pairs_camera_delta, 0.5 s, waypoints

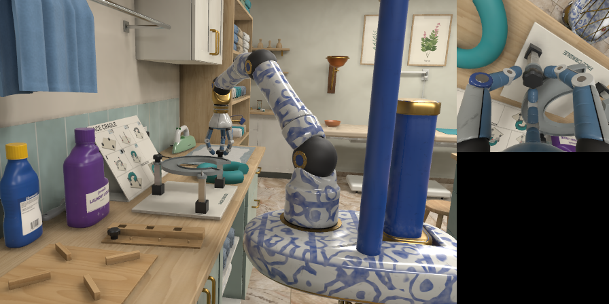R -32 -5 1470, -2 98 20, -20 19 -96, 39, tips 0 -27 147, 24 14 146, -24 14 147. Base. Camera 452, 2 -98 -20

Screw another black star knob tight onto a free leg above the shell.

position x=+0 y=-1 z=+0 rotation rx=+0.6 ry=-23.5 rz=-4.9 grip=-25 thumb thumb_x=+0 thumb_y=+12 thumb_z=-3 index index_x=-12 index_y=-7 index_z=-4 middle middle_x=+14 middle_y=-8 middle_z=-5 | base forward=+0 left=+0 turn_left=+0.0
